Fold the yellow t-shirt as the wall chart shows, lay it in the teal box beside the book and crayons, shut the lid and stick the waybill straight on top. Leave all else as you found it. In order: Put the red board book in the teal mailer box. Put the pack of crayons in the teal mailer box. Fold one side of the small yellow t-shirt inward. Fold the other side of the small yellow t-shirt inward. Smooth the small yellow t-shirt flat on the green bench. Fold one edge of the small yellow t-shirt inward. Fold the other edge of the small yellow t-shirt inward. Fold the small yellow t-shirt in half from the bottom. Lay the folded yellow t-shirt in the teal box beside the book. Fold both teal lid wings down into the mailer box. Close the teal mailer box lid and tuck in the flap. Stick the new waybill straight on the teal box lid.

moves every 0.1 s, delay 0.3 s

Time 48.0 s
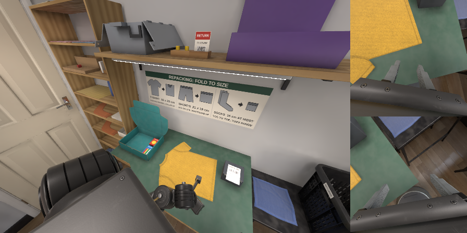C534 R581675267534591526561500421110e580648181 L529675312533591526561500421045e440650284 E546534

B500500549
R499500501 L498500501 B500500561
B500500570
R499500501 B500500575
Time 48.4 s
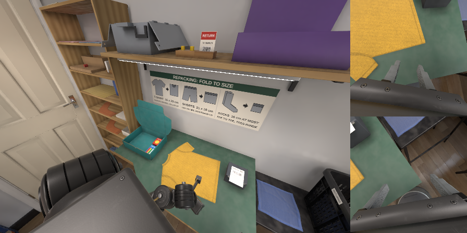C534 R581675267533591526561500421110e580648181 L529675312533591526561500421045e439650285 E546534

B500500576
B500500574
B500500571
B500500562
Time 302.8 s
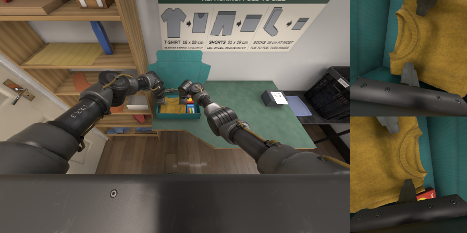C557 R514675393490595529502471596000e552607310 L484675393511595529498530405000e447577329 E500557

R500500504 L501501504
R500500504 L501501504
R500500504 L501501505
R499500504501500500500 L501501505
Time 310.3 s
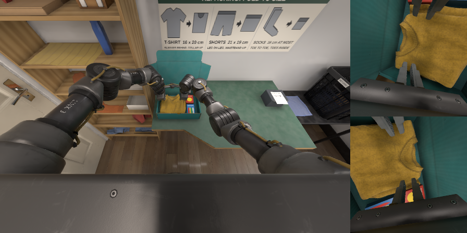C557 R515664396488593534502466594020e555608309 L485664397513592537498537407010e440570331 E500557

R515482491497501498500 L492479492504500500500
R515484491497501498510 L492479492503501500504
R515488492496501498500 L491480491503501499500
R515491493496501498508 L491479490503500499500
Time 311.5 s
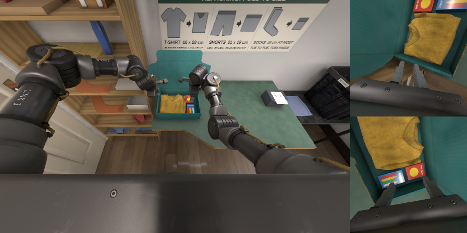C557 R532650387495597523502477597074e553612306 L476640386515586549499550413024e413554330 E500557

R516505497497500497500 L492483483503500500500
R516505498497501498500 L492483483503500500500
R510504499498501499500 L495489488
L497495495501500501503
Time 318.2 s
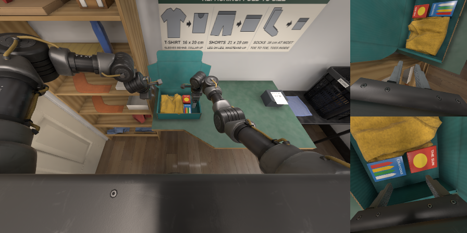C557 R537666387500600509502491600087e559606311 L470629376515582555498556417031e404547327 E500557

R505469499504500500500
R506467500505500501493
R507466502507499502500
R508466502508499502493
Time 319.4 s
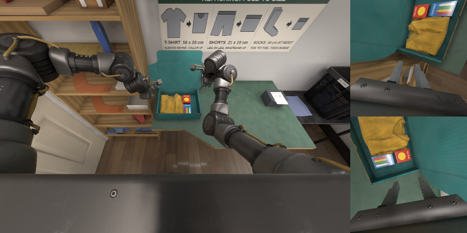C557 R545628389492594534501466594050e548609307 L470629376515582555498556417031e404547327 E500557

R509475513503500502500
R510476515503500502497
R510477518503499502500
R510477520503499502497
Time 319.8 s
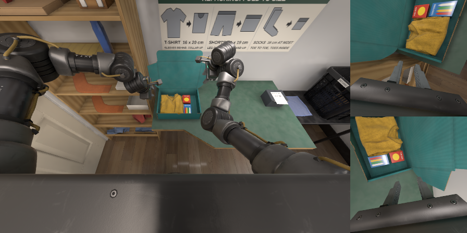C557 R549617392488591539501461592044e546605309 L470629376515582555498556417031e404546327 E500557

R510478523502499502500
R511480525501499502497
R511482526
R510483525501500501500
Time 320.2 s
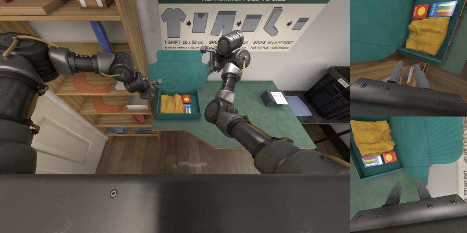C557 R552608399486589542502458591038e549599315 L470629376515582555498556417031e404546327 E500557

R506489517
R503495508501500501500
R500499501
hold
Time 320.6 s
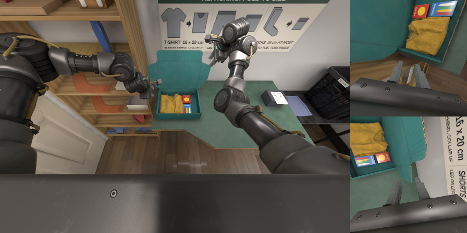C557 R556601408484589543502457590035e557589321 L470629376515582555498556417031e404546327 E500557

hold
hold
R499507503
R497513506
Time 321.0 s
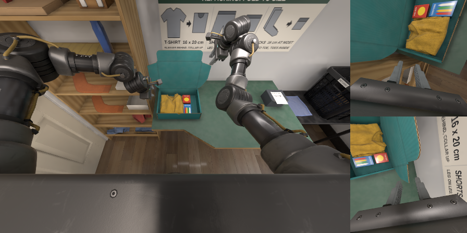C557 R557601410483589543502456590035e559588322 L470629376515582555498556417031e404546327 E500557

R497517508
R497517508
R497517508
R496517508
R497517508
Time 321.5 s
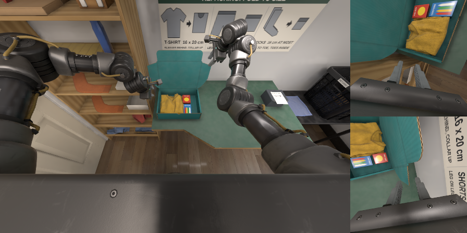C557 R556605412483589543502456590035e562589322 L470629376515582555498556417031e404546327 E500557

R497516506501500500497
R499513494
R502508481500500500500
R503504477499500500496
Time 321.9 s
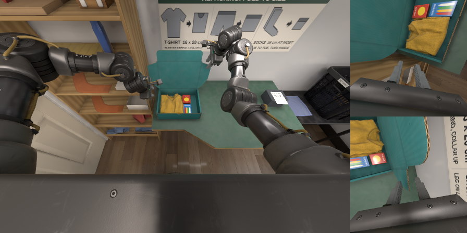C557 R555611415483589543502457590035e565589322 L470629376515582555498556417031e404546327 E500557

R501502481498500500491
R500502486
R500502487498500500495
R500503486
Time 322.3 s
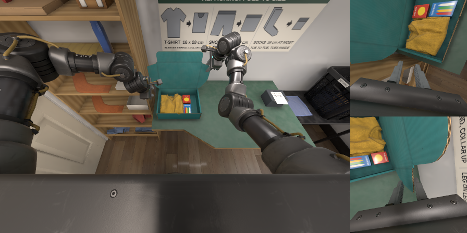C557 R555615409483589543502456590023e561596318 L470629376515582555498556417031e404546327 E500557

R500503485498500500496
R500504485
R500504485498500500496
R500504486
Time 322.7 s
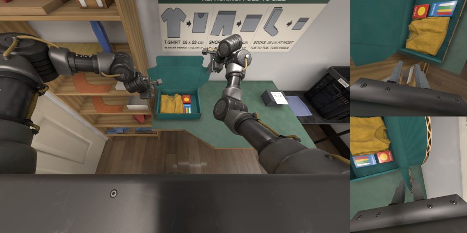C557 R555616405483589542502458591019e558598316 L470629376515582555498556417031e404546327 E500557

R500504488
R500504490499500499500
R500503492
R500502495499500500500
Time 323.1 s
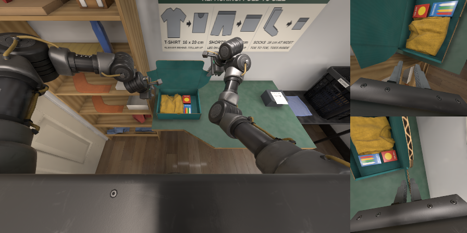C557 R555617399483590540502460591011e553601314 L470629376515582555498556417031e404546327 E500557

R500501498499499500503
hold
R500500500500500500500
R500500500500500500495
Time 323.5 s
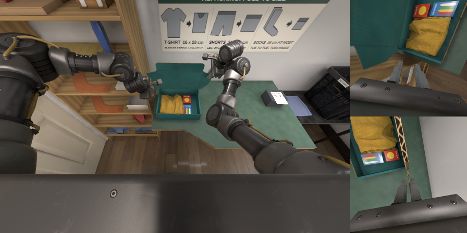C557 R555618396483590539502460592011e551603312 L470629376515582555498556417031e404546327 E500557

hold
R500500500500500500500
hold
hold
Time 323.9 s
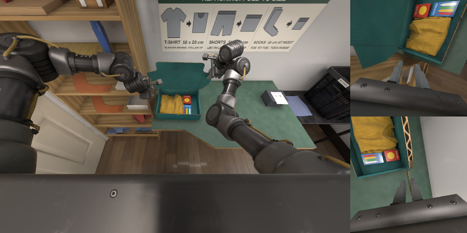C557 R555618396483591539502461592009e551603312 L470629376515582555498556417031e404546327 E500557

R500500499 L498487501499500499500
L496474502499501498500
L495466505e492476495
L496468506499501499500
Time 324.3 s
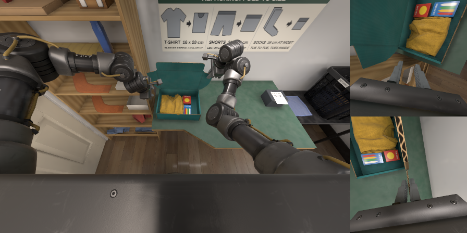C557 R555618396483591539502461592008e551603312 L470628376515582555498556417031e403546327 E500557

L496473508499501499500
L496478509499501498500
L496483512499501499500
L497486515498502499500
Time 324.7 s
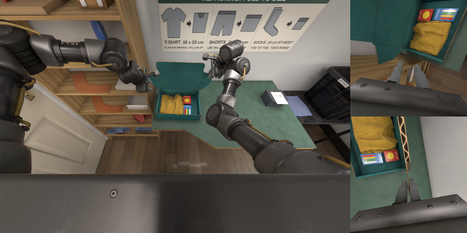C557 R555618396483591539502461592008e551603313 L469617378517582554498555417031e401539326 E500557

L497488520498502499500
L497490523498503499497
L497491525498503499500
L498492524498503500500
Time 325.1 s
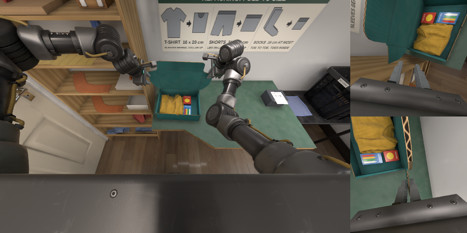C557 R555618396483591539502461592009e551603313 L467610384520583552497553415031e399535324 E500557

L499494521498502500500
L500496518
L500499514e508498503
L500501511500500500497
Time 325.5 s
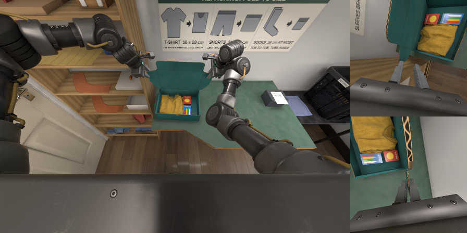C557 R555618396483591539502461592009e551603312 L466607393522585548494550414028e402534325 E500557

L500504510
L502506509
L502509508
L502510507500500500497
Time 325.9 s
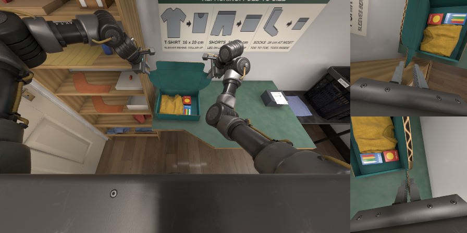C557 R555618396483591539502461592009e551603312 L466607397522585548494550414025e404534326 E500557

L503513506
L504515505
L505518503
L504518502
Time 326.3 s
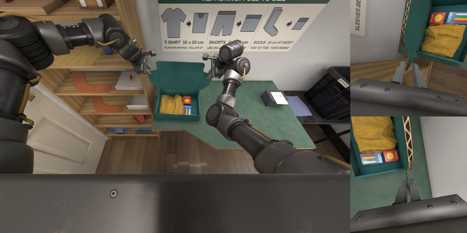C557 R555618396483591539502461592009e551603312 L467611401522585548494550413022e407537328 E500557

L503512501
L502506500500500500497
hold
hold
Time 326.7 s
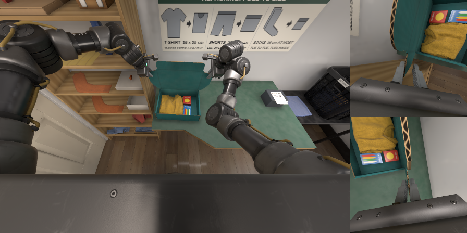C557 R555618396483591539502461592008e551603312 L469617402522585548494550414022e409541329 E500557

hold
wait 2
R500500498499507502503 L500500500497498498493
R500500497499513504503 L500500501494496496491
R500500496498515505503 L500501499493493494500
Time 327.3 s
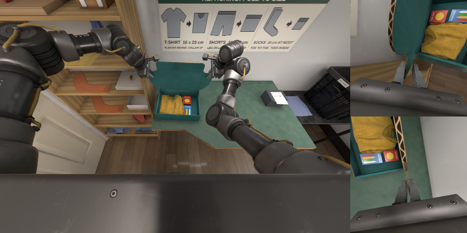C557 R555619396483591539502461592008e551603312 L469618402522585548494550414019e410542329 E500557

R500500496498513506500 L500501497494491494500
R499501495498512506497 L500502495495488494500
R499501495498512506500 L501501495495488494500
R499501496499508504497 L501501496497492495500
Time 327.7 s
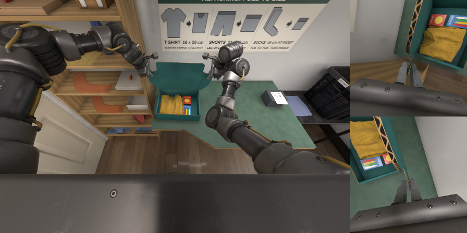C557 R555619395484591540519464591011e550605311 L469618401524587543504543410010e410543329 E500557

Re501506496 L501500499499497498503
R500499500501501501505e504508495 L499500500
R500499501501501500500e506509495
R500499499501504502500e504508495 L500500499499496498494
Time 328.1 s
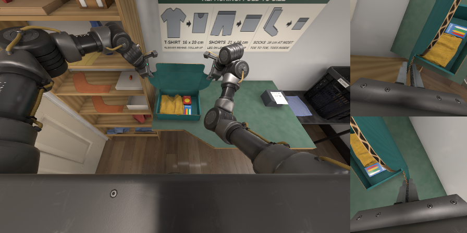C557 R554619393483590539531467589003e549606310 L469618400524588541516538409010e410544329 E500557

R499500497500510504500 L500500496497491495500
R498501495499514506497 L501501494495486492500e496503499
R497501494499516507500 L500501493495484491500e494503498
R495501494499517508500 L500502493496482490500
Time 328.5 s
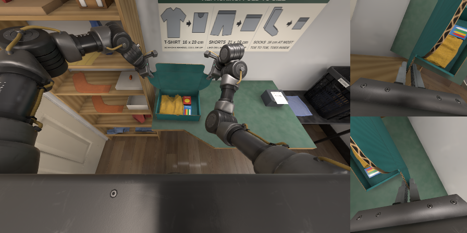C557 R554619393483590540534468588007e550608308 L469618400524588541519537409008e410544329 E500557

R493501494499518508500 L498502493496481490500
R493499495500517507505 L497502493497481490500
R494499496500511505500
hold
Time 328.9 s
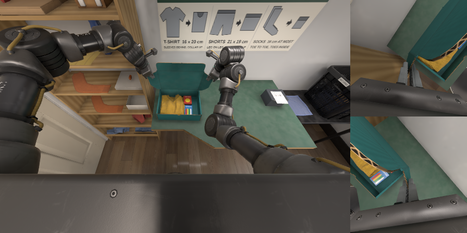C557 R553619391483589541555474579003e549611306 L470618398522589539539528412007e410544329 E500557

R499499500500501501500 L499501501
L499501502501499497500
hold
hold
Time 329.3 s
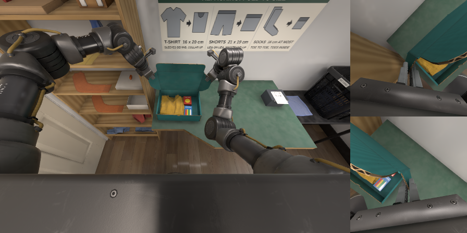C557 R552619391483588544566477572006e550613304 L470618396522589540552524418007e409546329 E500557

L499500500500500500500
hold
hold
hold
hold
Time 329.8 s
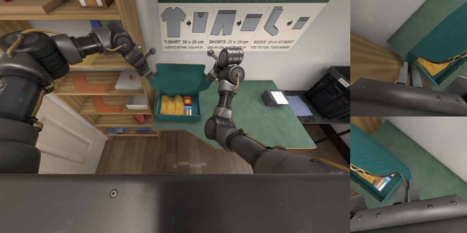C557 R553619390483588544566477572006e550613304 L471618396522589540552524418007e410546329 E500557

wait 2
Re507503498
hold
Re511505498
Re511504499
R500500499500501500500 L501500500500498498500
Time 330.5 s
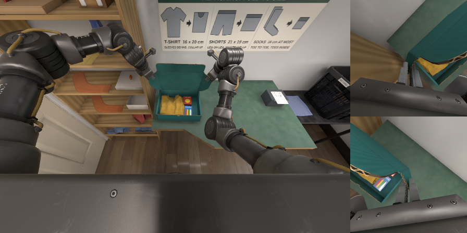C557 R553619390483588544566477572006e550614304 L471619396522589540552524418007e410546329 E500557

R500500499500504502500 L502501498498492495500
R500500498500507504500 L503501496498487493500
R498500497500511506500 L504501495499484493500
R497500497501514506500 L504501495500484494500
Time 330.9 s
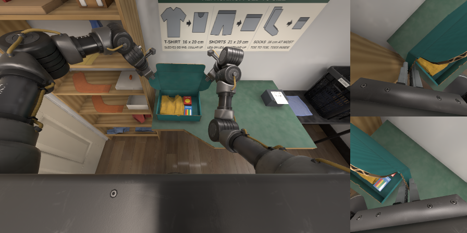C557 R553619390483588544566477571006e554615303 L471619396523589540553523419007e409546329 E500557

R496500497502516506500 L505501495501484494500
R496500497502517506500 L506501496502484493500
R495500497502517506500 L506501496502483493500
R494500497502518506500e513508494 L507501496501482493500
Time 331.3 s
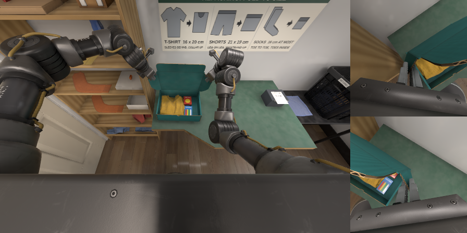C557 R552619389483587546576482563007e555617302 L472619395522588543568518429007e409548329 E500557

R494500497503518506500e516507494 L507501496501482494500
R494500497503519506500e515506495 L508501496502482494500
R494500498503519506500 L508501496502481494500
R493500498502519506500 L508501496502481494500
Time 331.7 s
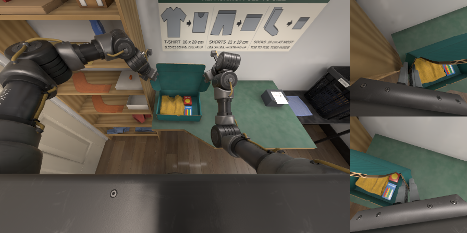C557 R551620388488585551589486544006e558620299 L473619394519585549584512447006e408551329 E500557

R493500499502518506500 L508501497502481494500
R493500499502518506500 L508501498502482494500e515502504
R493500500503518506500 L508501499502483495500
R494500500502517505500 L507501499501483495500
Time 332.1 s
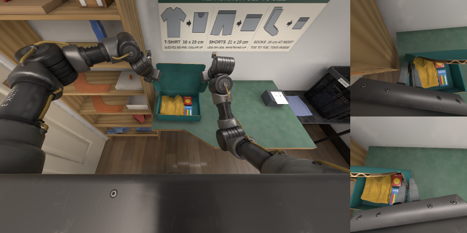C557 R549620388496583556598493517006e566621298 L476620392511583555596506472006e413554330 E500557

R494500500502516505500 L507501499501484495500
R494500501502515504500 L507501500501485496500
R495500501502514504500 L506501500502486496500
R496500501501511503500 L505501500501488497500
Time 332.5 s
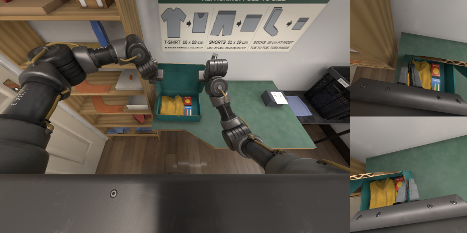C557 R547620388503581559600499496006e571620299 L478620392505581559600500492006e418555331 E500557

R497500501501506502500 L504501499
R498500501500502501500
R500500500 L502500499500500500500
hold
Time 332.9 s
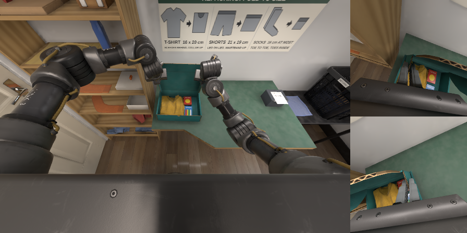C557 R545620388510580559597504478006e576617302 L479620392498580560599495511006e424556332 E500557

R500500500500500500500
L502500500
hold
hold
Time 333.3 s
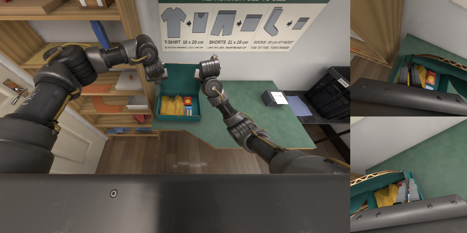C557 R545620388511580559597505476006e576616302 L480620392497580560599494513006e425556332 E500557

R500501497502500500500 L502502497502501500500
R500503494504500500500 L502503494504501500500
R500505490506500500500 L502505491506501500500
R499506489507499499500 L502506489507501500500
R500507488508499499500 L501508488508502500500
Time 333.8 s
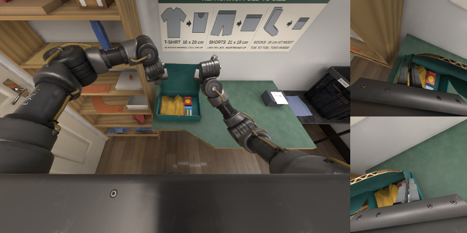C557 R545620387511579560597505475006e577616302 L480620391497579562599494513006e425556332 E500557

R499508487509499499500 L501509486509502500500
R499509486510499500500 L501511485510502500500e492528495
R499510486511498500500 L501512485511501500500e492540493
R499512485512498499500 L500513485511501500500e491545490
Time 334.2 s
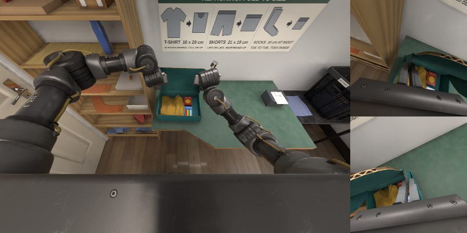C557 R545623383512573568597506477006e584618299 L479622388498572569599493511006e422559331 E500557

R498513485512498499500 L500513485512501500500e491540489
R498513486511499499500 L500514486512502500500e488533487
R496513487509499500500 L500514487511501500500e488524491
R497513488508499500500 L499512489510501500500e488510494
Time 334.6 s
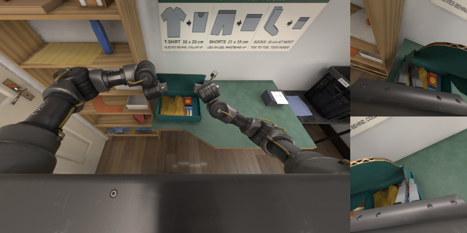C557 R544626378511561578598508480006e598615297 L479626382499562578599491509006e419571329 E500557

R498515488508499499500e498434537 L500511489509501500500e493497499
R499515488508499499500 L500512490509501500500e499486504
R499516488508499499500 L501513490509501500500e507479509
R499517488508499499500e450449532 L500514490510501500500e516477511
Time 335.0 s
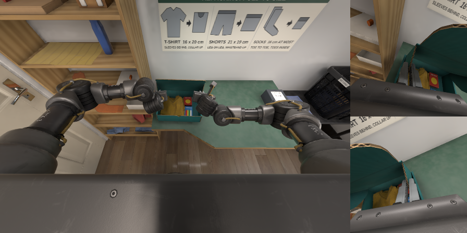C557 R544631373511550586598510482006e609593308 L479631378500550587599490506006e415581325 E500557

R500512491507499499500e460469520 L500510492507501500500e516483508
Re480488508 L500505496504501500500e510491504
R499503497 Le502497501
L500500500
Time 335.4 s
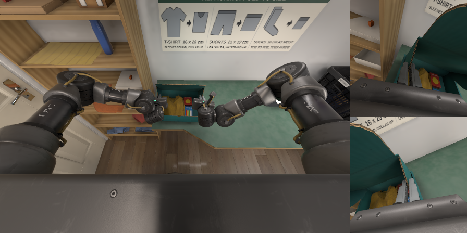C557 R544636370511537592598511484006e593564325 L479637374501538593599489504005e419573328 E500557

hold
hold
R499500500
Re504501499
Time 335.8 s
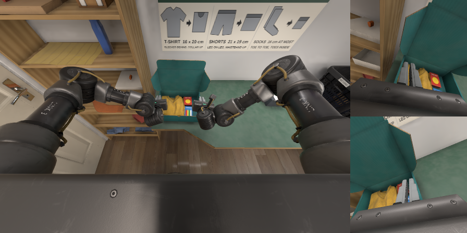C557 R544637369510537592598511485006e592563326 L479637373501537593599489503005e419572329 E500557

Re508502498
Re511504496
Re511505496
Re510506496
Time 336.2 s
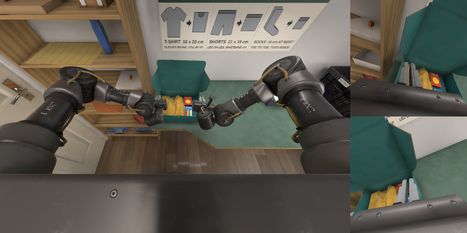C557 R544637369510537592598511485006e594564325 L479637373501537593599489503005e420572329 E500557

Re508507496
Re508509496
Re506510497
Re505511496
